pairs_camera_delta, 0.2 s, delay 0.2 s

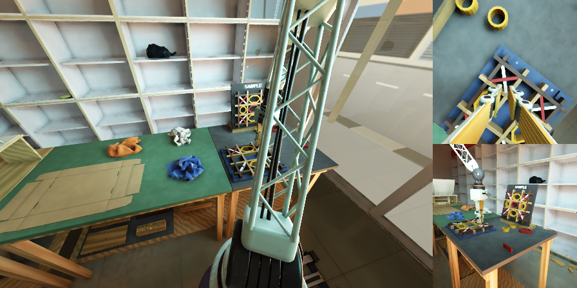R 282 -5 941, -2 79 61, 70 44 -56, 18. Base. Camera 651, 0 -79 -61

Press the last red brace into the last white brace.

position x=+104 y=-9 z=+13 rotation rx=-0.1 ry=+8.8 rz=+5.0 | base forward=+0 left=+0 turn_left=+0.0
